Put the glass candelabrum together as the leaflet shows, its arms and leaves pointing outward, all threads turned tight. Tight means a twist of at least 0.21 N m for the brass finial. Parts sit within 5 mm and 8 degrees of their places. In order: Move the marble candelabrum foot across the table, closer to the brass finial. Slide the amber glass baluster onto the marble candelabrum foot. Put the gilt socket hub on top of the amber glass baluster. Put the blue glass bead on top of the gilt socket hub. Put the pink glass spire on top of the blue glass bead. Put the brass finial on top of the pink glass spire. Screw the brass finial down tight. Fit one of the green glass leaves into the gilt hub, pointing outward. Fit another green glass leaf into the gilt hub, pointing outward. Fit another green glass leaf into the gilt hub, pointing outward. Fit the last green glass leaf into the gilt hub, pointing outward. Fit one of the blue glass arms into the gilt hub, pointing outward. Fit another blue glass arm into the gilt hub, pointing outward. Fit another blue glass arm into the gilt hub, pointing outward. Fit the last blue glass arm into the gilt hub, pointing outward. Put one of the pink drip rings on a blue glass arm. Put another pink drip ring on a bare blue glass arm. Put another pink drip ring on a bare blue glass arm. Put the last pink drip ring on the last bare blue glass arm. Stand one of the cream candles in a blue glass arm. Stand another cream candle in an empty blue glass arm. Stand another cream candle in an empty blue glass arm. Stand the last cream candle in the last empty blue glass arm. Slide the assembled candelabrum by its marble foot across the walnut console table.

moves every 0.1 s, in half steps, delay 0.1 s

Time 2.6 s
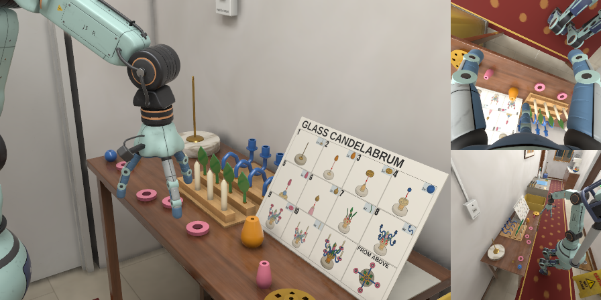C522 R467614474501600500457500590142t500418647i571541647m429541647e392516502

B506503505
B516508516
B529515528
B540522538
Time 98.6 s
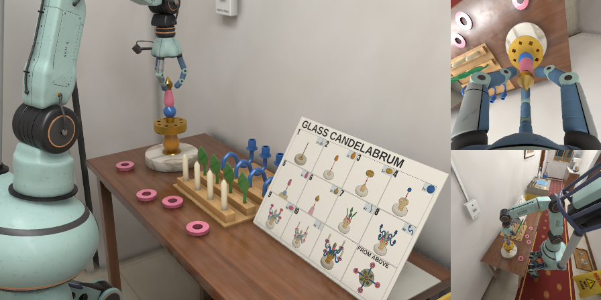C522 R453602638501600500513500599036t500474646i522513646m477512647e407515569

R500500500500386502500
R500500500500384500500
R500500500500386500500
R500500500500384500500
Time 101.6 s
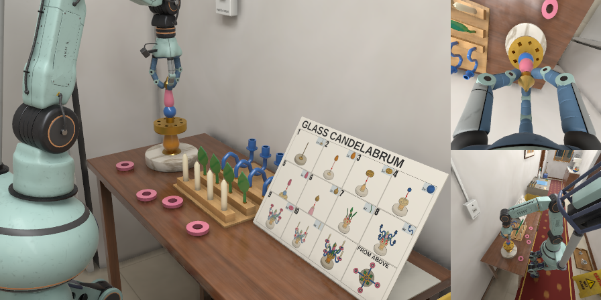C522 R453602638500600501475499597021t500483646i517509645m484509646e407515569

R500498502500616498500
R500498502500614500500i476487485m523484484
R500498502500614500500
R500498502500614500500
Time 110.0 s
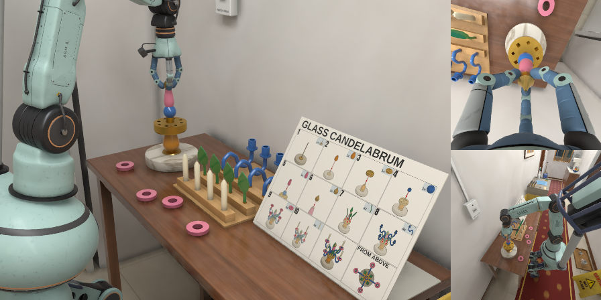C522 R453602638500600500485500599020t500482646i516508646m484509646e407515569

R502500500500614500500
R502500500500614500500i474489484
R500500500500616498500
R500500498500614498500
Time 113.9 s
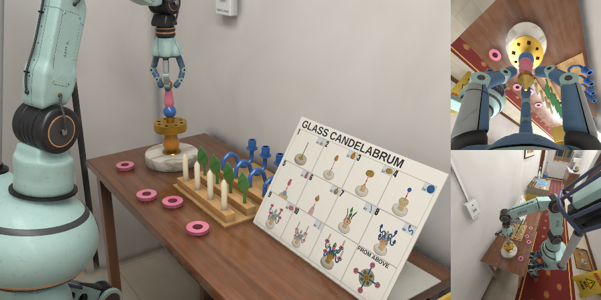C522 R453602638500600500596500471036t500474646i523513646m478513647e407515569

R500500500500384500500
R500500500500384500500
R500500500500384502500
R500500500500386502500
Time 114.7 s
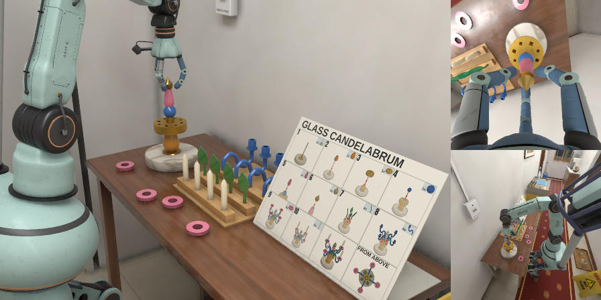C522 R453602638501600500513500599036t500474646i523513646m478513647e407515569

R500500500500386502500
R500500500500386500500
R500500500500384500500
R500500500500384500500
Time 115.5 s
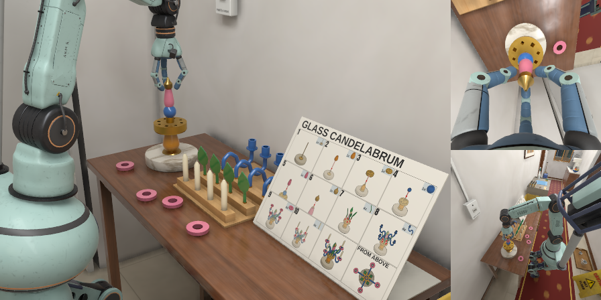C522 R453602638500600500400500508036t500474646i523513646m478513647e407515569

R500500500500394500500t500504500i496498500m505497500
R500500500500408500500
R500500500500434500500t500504500i496498500m505497500
R500500500500468500500t500504500i496498500m505497499
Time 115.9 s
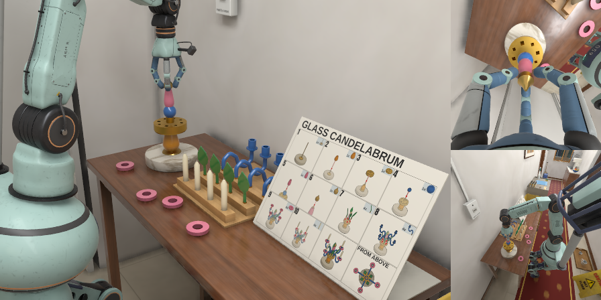C522 R453602638500600500424500435028t500477646i519511646m481510647e407515569

Rt500504500i496498500m501500499
Rt500504500i496497500
Rt500499500i499499500
Rt500507497i491494495m512494495
Rt500514493i483490490m520489490
Rt500513494i485491491m518490491
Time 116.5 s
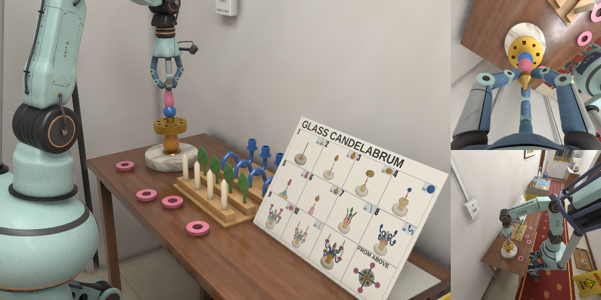C522 R453602638500600500426500433022t500481646i516509646m483509646e407515569

R502500500500506500500t500514493i483490490m519489490
R502500500500532500500
R500500500500562500500t500515493i481490489m520489489
R500498498500586500500t500517492i479488487m522487487
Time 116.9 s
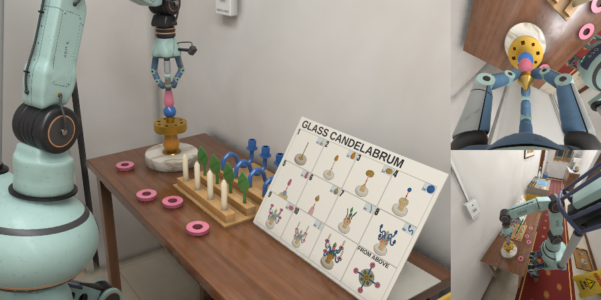C522 R453602638500600500416500446021t500481646i516509646m484509646e407515569

R500498498500602500500t500519491i476487485m524486485
R500500498500608498500t500520490i475486484m525485484
R500500498500610498500
R500498500500608500500
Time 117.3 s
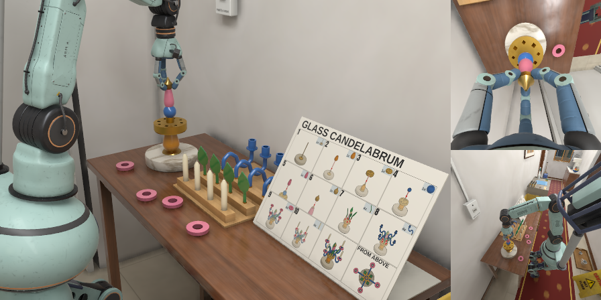C522 R453602638500600500402500519020t500482646i515509646m484508646e407515569

R500498500500608500500
R500500500500608500500
R500500500500608500500
R500500500500610500500
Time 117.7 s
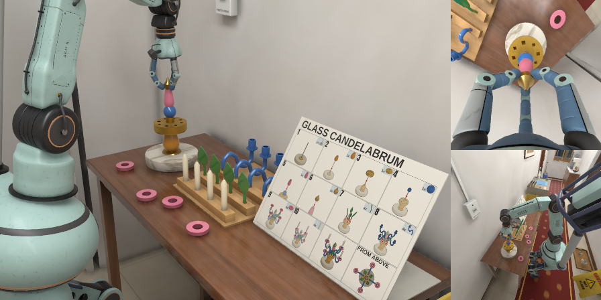C522 R453603638500600501456499590020t500482646i516509646m484508646e407515569

R500500500500608500500
R500498500498608500500
R500498500498610500500
R500500500500608498500
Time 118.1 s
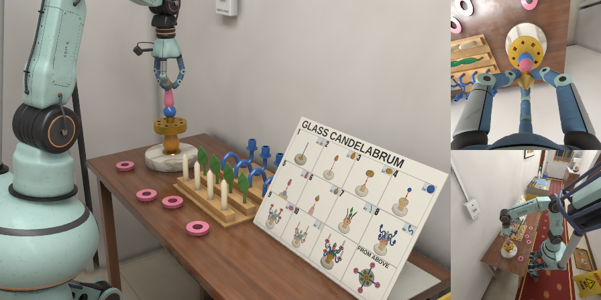C522 R453603638500600500535500594020t500482646i516509646m484508646e407515569

R498500500500606498500
R498498500500594500500t500517491i477489486m521488487
R500500500500576500500t500515493i480491489m518489490
R500500502500548500500t500517491i477490486m520487487
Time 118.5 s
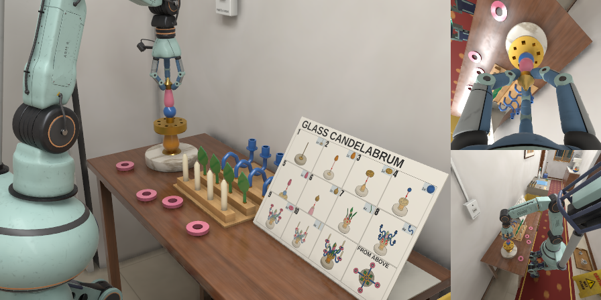C522 R453603638500600500587500549021t500481646i517508646m485510646e407515569

Rt500519490i474489484m522485485
Rt500520489i473489483m522484484
hold
R500498502500504500500m522483484
R500498502500522500500
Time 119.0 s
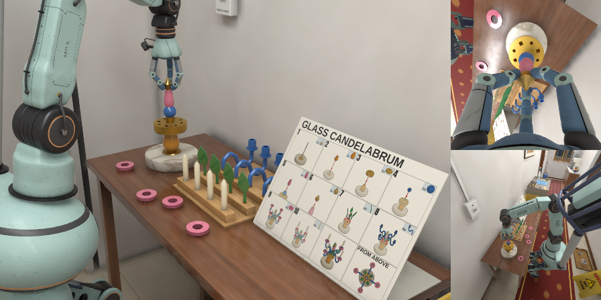C522 R453603638500600500590500543020t500482646i517508646m485510646e407515569

R500500502500542500500
R500500500500552498500
R500498502500550498500
R500498502500532500500i472491483m521483485
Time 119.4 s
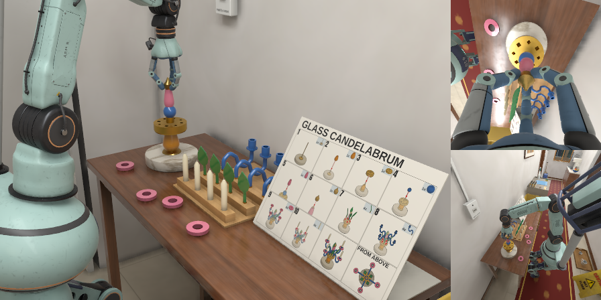C522 R453603638501600500599500513020t500482646i518507646m486510646e407515569

hold
Ri471492483m519481485
hold
R500498502500504500500
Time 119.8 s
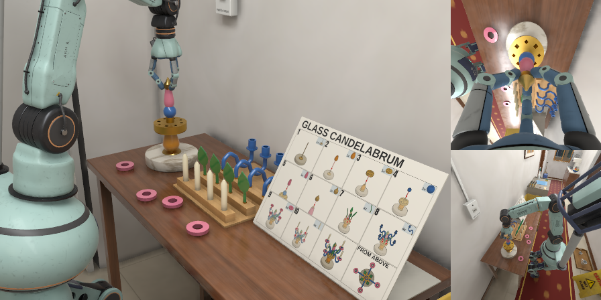C522 R453603638500600500600500505020t500482646i518507646m487511646e407515569

R500498502500520500500i470493483m519480485
R500498502500538500500
R500498502500546500500t501520489m518479485
R502500502500544498500
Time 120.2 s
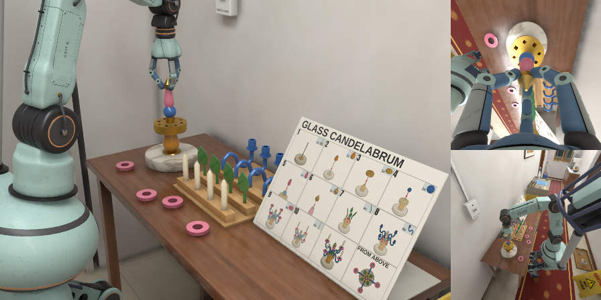C522 R453603638500600500598500482020t500482646i517507646m486510646e407515569

R502500502500530498500
R500498500500512500500t501520489i470495483m518477485
hold
Rt501520489i470497483m518475483
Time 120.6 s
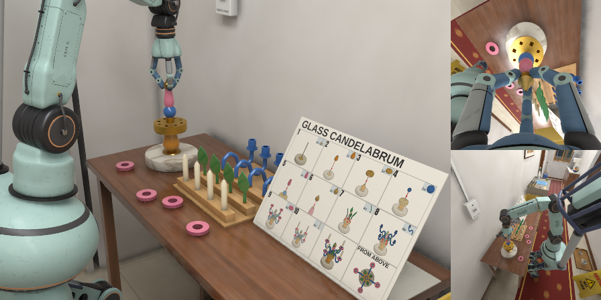C522 R453603638500600500595500470020t500482646i517506645m486511646e407515569

R500498498500504500500
R500498500500518500500
R500498500500532500500t501520489i469498483m518474483
R500498500500540500500
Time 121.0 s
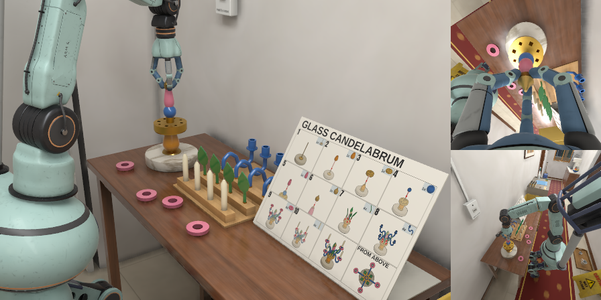C522 R453603638500600500591500459020t500482645i516505645m486512646e407515569

R500498498500540500500t501519490i469501483m517472483
R500498498500526500500
Rt501519490i469503484m516470483
hold
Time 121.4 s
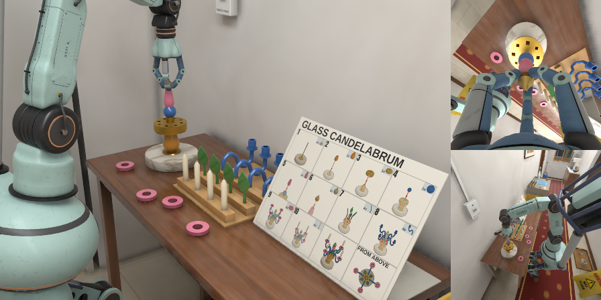C522 R453603639500600499583500444019t500482645i516504645m486513646e407515569

Rt501519490i468504484
Rt501515493i475501488m515477487
Rt500505498i492500497m505493497
Rt500499500i501501500m499500500
Rt500497500i502502500m497501500
Rt500495500i503504500m495501500
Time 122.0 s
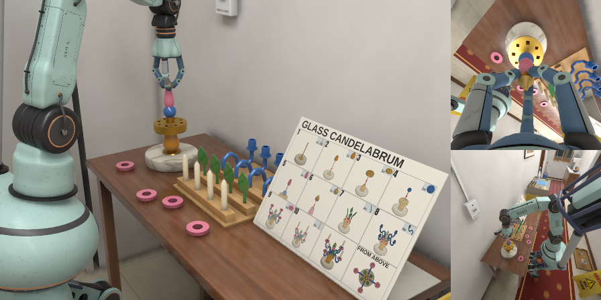C522 R453602638500600500582500443024t500480646i519504646m485514647e407515569

Rt500490500i507509500m489502500
Rt500492500i508510500m491501500
Rt500495501i505507501
hold
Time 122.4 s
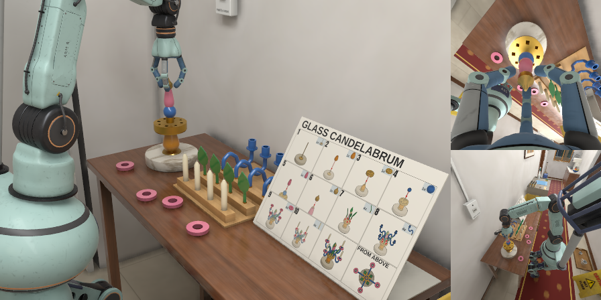C522 R453602638500600500582500443040t500472646i525513646m476515646e407515569

Ri499501500m499499500
Ri499500500
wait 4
R500502500
hold
hold
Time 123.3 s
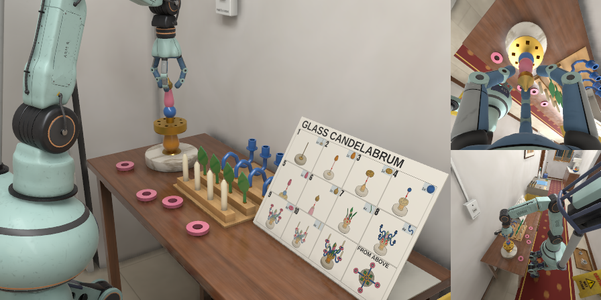C522 R453603638500600500582500443042t500471647i525514646m475514646e407515569

hold
R500476500
R500452500
R502436498502502500500
R505432491502510500500
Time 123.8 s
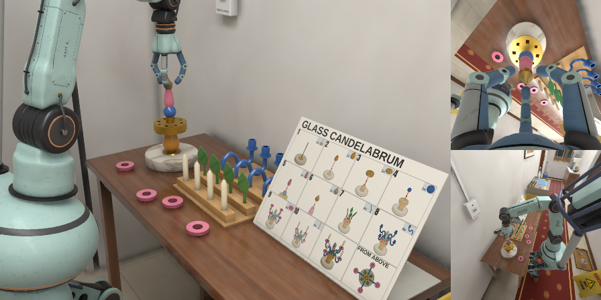C522 R453596638500600500582500443042t500471647i525514646m475514646e406515567

R517446468504530500500
R527466447508552499500
R532492435510564499500
R534516435510568501500t500506499i496498500m504498500
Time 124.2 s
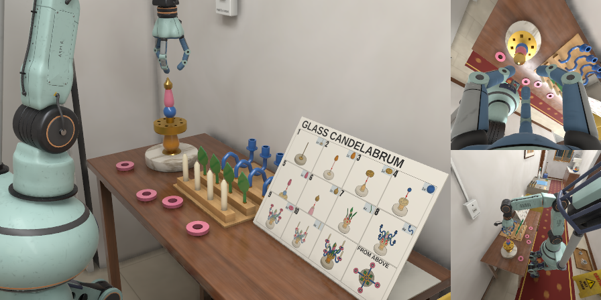C522 R458586630501600505563503423042t500471647i525514646m475514646e401512560

R532536439508570503500
R529548443508570503500t500505500m504498500
R525554445510570503500t500500501m501499500
R525554447511568505500t500505499i493496498m507496498
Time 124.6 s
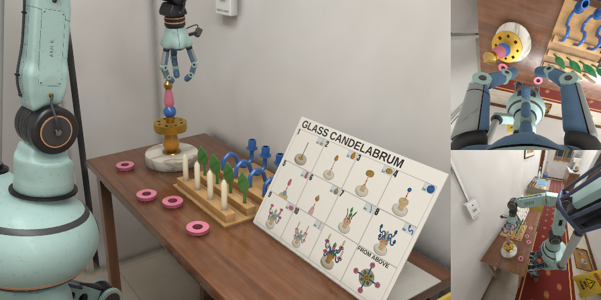C522 R465594617502599512516511402033t500477646i522512646m479512646e397511557

R527556447511568507500t500501500i498499500m502499500
R527558447513570509500t500507497i493496497m507496497
R525556447513568509500t500499500i501501501m499501501
R527554445511568509500t500498501
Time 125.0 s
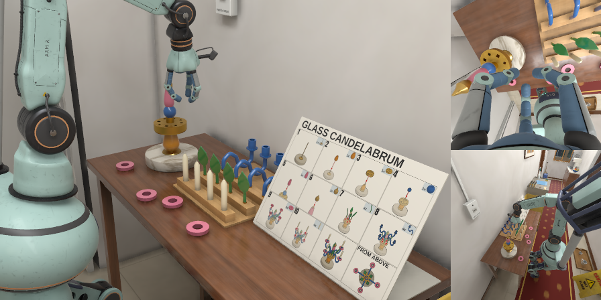C522 R470605608503598519470519406025t500479646i518510645m482510646e397511557

R525554447511566511500
R525556447513566513500
R525556449513564515500
R526552451511562515500
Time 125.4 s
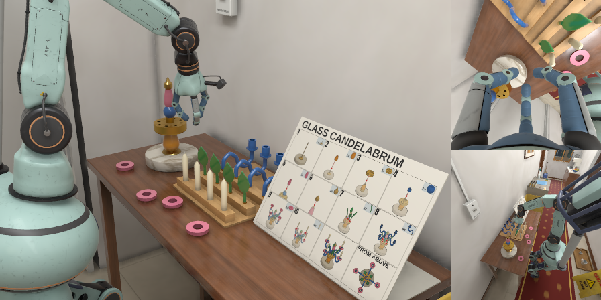C522 R477619595506596527422522441028t500477647i519511646m481511646e403513559

R521542462509550511500
R514530473507534509500
R507516485503518506500
R503506494500508502500
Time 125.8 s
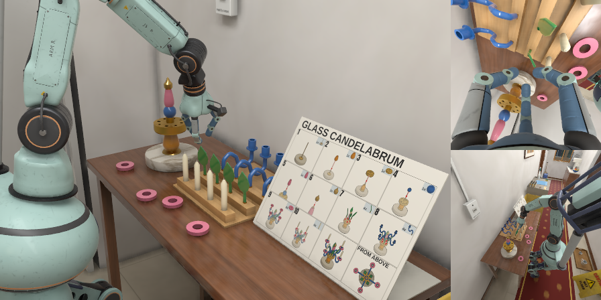C522 R481627587507595532406516471028t500477647i519511646m481511646e409514560

hold
hold
hold
R500518502498500498500
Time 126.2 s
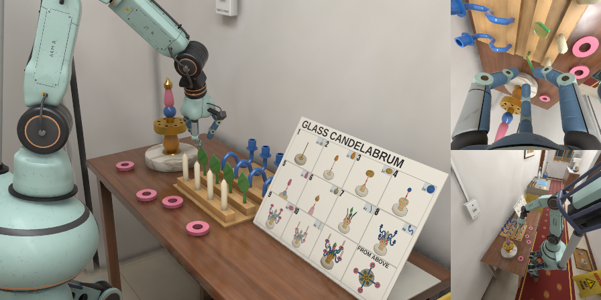C522 R481627587507595532405516473028t500477647i519511646m481511646e409514560

R501538506
R501548508498500498500
R501550508t500506500i496498500m504497500
R501540506
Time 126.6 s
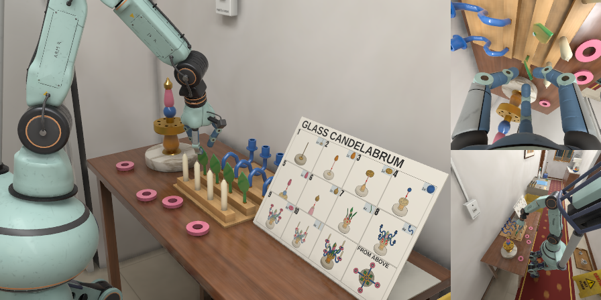C522 R482635588508595530405517472028t500477647i519511646m481511646e413515561

R500526504t500506500i496498500
R500514502t500506500i496498500m504498500
Rt500505500i496498500m504498500
Rt500506500i496497500m504498500
